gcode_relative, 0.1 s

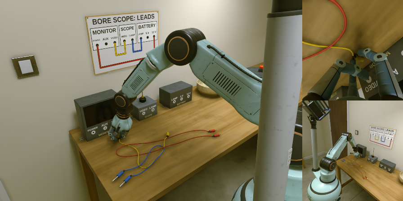R 584 216 14, 26 7 -96, 94 21 27, 32, tips 0 28 102, 20 11 147, -17 10 148. Base. Camera -180 545 629, 74 -50 -45, -57 -82 -3

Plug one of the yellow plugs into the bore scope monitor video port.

G91 G1 X0.0 Y0.0 Z0.0 A0.0 B0.0 C0.0 S30.3
